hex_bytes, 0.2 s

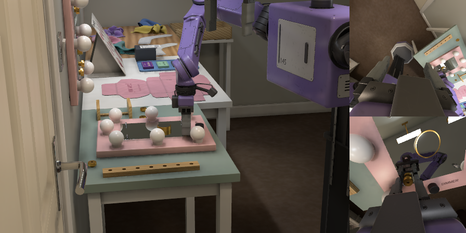R 26 613 1745, 0 100 0, 2 0 100, 35. L 121 208 1298, 0 100 0, -73 0 68, 94. Base. Camera 662, -1 31 95, 100 2 0

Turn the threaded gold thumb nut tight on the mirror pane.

7F98008008067FF2AE9FE800800800800800800000800800800
